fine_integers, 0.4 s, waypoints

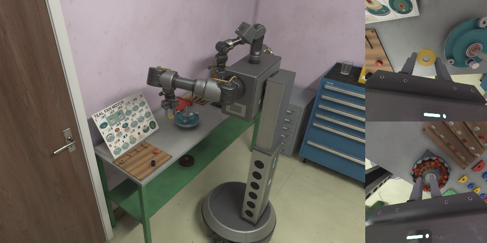R 448 -367 184, 0 0 -100, 73 -68 -1, 19. L 514 163 135, 0 0 -100, -34 -94 0, 47. Base. Camera -487 1381 1121, 50 -67 -55, -80 -59 0
44846,-36702,18442,-28769,-12487,8,1861,51420,16334,13466,30924,-5465,-39,4699,0,0,0

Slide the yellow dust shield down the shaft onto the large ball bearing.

44821,-36706,18465,-28765,-12484,0,1861,49070,994,16038,30468,-7574,51,4209,1,0,1
